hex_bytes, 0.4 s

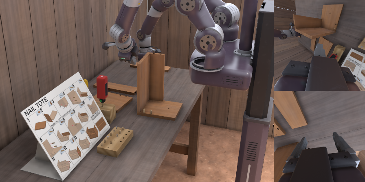R 60 806 1984, 10 99 -7, 48 1 88, 92. L -19 589 1583, 22 76 61, -29 65 -70, 0. Base. Camera 1663, 0 42 91, 100 0 0

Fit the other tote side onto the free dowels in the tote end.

B2D8668307B7926724059800800800800800800FFF800800800
